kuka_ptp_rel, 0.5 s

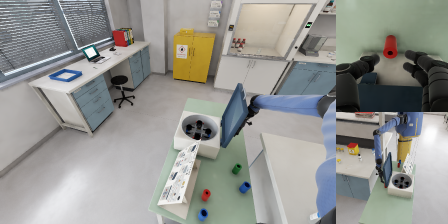R joints 80 59 -118 59 -44 27 -51, 800 -706 150, 14 27 -95, -88 48 0, 53, tips 0 -38 177, 15 37 179, -15 37 178. Torso joints 916. Base. Head -11 40. Camera 141 -27 1021, 75 -14 -65, -19 -98 -1

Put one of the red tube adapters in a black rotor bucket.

PTP_REL {A1 -1.23, A2 -0.78, A3 0.51, A4 -0.37, A5 1.01, A6 -0.26, A7 0.57}
GRIP(52.7)
